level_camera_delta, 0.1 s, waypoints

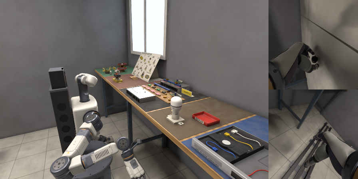R 1 736 643, 0 100 0, 63 0 -78, 96, tips 15 -12 123, 21 106 124, 4 106 125, -13 107 122, -28 104 102. L -336 1220 1648, -18 71 68, -97 0 -26, 24, tips 15 -19 124, 16 -74 125, 6 -43 74, -10 -40 66, -21 -39 59. Camera 1237, -1 31 95, 100 3 0

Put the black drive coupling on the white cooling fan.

R500500500500499500500t500500500 L500500500500502500476t500486500i500514500m500500500r500500500l500500501
